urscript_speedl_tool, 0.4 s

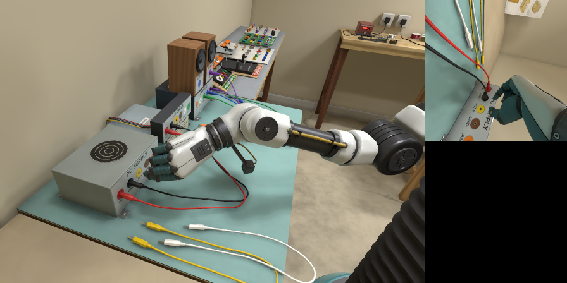R -103 379 414, -85 47 25, -32 -7 -95, 8, tips 15 30 124, 15 64 126, 6 43 74, -10 40 66, -22 39 59. Base. Camera 464, 4 59 81, 100 -6 0

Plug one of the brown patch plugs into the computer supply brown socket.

speedl(in_tool([-0.033, -0.212, -0.061, -0.10, 0.09, -0.07]), a=5)
rq_move(233)
set_thumb([0.000, 0.000, 0.000])
set_index([0.000, 0.000, 0.000])
set_middle([0.000, 0.000, 0.000])
set_ring([0.000, 0.000, 0.000])
set_little([0.000, 0.000, 0.000])
set_base([0.000, 0.000, 0.000])
